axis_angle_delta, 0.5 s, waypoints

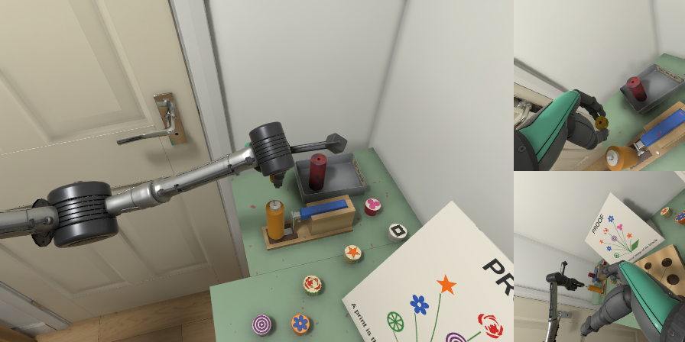R 440 -46 241, -13 99 10, 95 15 -26, 96, tips 15 -12 123, 21 106 124, 4 106 125, -13 107 122, -28 104 102. L 560 420 158, 1 2 -100, -9 -100 -2, 21, tips 14 -29 124, 24 -64 125, 6 -65 125, -10 -42 57, -22 -41 51. Base. Camera 473 -11 691, 7 65 -76, 98 -19 -7

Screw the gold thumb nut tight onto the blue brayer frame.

right position: 0.0 0.0 0.0
left position: -1.8 -5.4 1.7; rotation: -0.32 0.95 0.04 0.9; gripper: 0.6; thumb: 0.2 -0.9 -0.3; index: -0.1 0.4 -0.1; middle: 0.0 0.4 -0.1; ring: 0.0 0.0 0.0; little: 0.1 0.1 0.1
base: 0.0 0.0 0.0
